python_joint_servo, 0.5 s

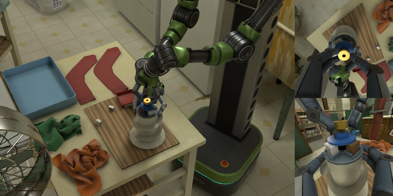R joints 0 1 75 88 -64 -6, 620 -67 158, 90 41 -17, 42 -91 0, 81, tips 0 -50 145, 12 48 146, -12 49 146. L joints -24 30 78 24 -77 144, 625 -65 232, -1 0 -100, 48 -88 -1, 21, tips 0 22 145, 12 -17 147, -12 -16 146. Torso joints 745. Base. Camera 1493 619 1309, -56 -44 -70, -62 79 0
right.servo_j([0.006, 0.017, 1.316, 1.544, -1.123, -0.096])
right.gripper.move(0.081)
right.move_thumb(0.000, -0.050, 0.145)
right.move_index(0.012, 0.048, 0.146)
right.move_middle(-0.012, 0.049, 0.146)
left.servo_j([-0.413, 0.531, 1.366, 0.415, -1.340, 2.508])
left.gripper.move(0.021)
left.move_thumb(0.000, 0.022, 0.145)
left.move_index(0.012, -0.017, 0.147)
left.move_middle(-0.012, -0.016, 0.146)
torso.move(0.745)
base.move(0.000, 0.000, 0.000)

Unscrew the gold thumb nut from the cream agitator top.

right.servo_j([0.005, 0.017, 1.310, 1.541, -1.123, -0.093])
right.gripper.move(0.066)
right.move_thumb(0.000, -0.019, 0.141)
right.move_index(0.012, 0.024, 0.144)
right.move_middle(-0.012, 0.023, 0.144)
left.servo_j([-0.373, 0.762, 0.962, 0.700, -1.864, 1.460])
left.gripper.move(0.017)
left.move_thumb(0.000, 0.020, 0.146)
left.move_index(0.012, -0.014, 0.147)
left.move_middle(-0.012, -0.014, 0.147)
